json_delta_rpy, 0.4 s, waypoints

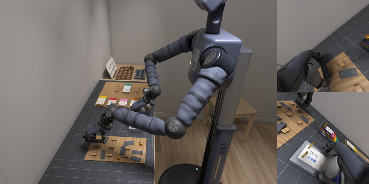R 429 7 50, 0 0 -100, 100 -3 0, 66, tips 15 7 125, 24 88 126, 6 88 126, -10 41 62, -22 40 56. L 644 233 61, 0 0 -100, -100 4 0, 55, tips 15 -10 124, 24 -80 125, 6 -80 125, -10 -41 61, -21 -40 55. Base. Camera 390 1066 802, 3 -88 -47, -100 -3 0

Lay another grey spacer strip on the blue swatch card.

{"right": {"position": {"x": 0.0, "y": -2.2, "z": 7.9}, "grip": 0.70, "thumb": {"thumb_x": 0.1, "thumb_y": 0.1, "thumb_z": 0.0}, "index": {"index_x": 0.0, "index_y": 0.3, "index_z": 0.0}, "middle": {"middle_x": 0.0, "middle_y": 0.3, "middle_z": 0.0}, "ring": {"ring_x": 0.0, "ring_y": -0.6, "ring_z": 3.4}, "little": {"little_x": 1.0, "little_y": -1.0, "little_z": 3.0}}, "left": {"grip": 0.41, "thumb": {"thumb_x": 0.1, "thumb_y": -5.5, "thumb_z": -0.2}, "index": {"index_x": -0.2, "index_y": 2.2, "index_z": 0.0}, "middle": {"middle_x": -0.1, "middle_y": 3.1, "middle_z": 0.2}, "ring": {"ring_x": -0.1, "ring_y": 0.2, "ring_z": 0.2}, "little": {"little_x": 0.1, "little_y": 0.5, "little_z": 0.3}}}
